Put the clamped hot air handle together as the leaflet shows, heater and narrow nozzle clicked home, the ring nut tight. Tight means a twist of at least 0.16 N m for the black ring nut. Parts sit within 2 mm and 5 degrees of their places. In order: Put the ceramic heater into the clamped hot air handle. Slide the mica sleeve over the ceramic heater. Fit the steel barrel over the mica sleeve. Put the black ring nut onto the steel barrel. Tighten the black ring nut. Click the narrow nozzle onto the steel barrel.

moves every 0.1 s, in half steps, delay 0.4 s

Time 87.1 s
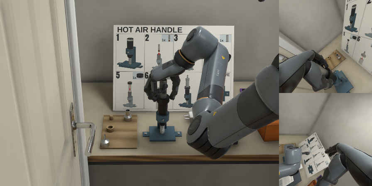C531 R573608565500600500445500584096t517487622i529606623m506607625r482607621e669581574 L516690559500600500600500497037t517483623i526431624m506428625r487460566e541660469

Lt501478496i499509498m500510497r500500497
L500500498500502500500t501478495i499510497m500511496r500500497
L500500498500518500500t501477495i499512497m500512496r500500497
L500500498500538500500t501477494i499513496m500513496r500500497
L500500498500564500500t502475494m500514496r500500497e460496445
L500500498500588500500t502473492i499514496m500514495r500500497
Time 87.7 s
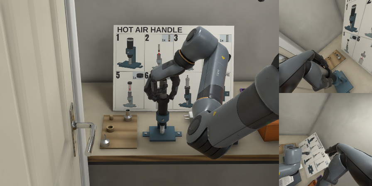C531 R573608565500600500445500584096t517487622i529606623m506607625r482607621e670581574 L516690559500600500600500497031t517479623i525432625m506430624r487460564e541660469

L499500496500600500500t503470491i499515496m500515495
L499500496500602500500t503468490m500516494r500499497
L499502496502602500500t502468490i499515495e446458439
L495502495502600500500
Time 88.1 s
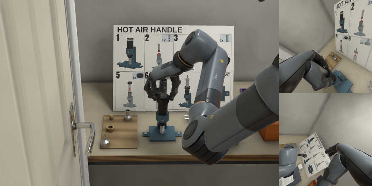C531 R574608565500600500445500584096t517487622i529606623m506607625r482607621e670581574 L516690559500600500592500461031t517479623i525433624m506431624r487460560e533660459

L495502495502584500500r500499499
L492502497502564500500
L492502497500546500500
L492502499500536500500
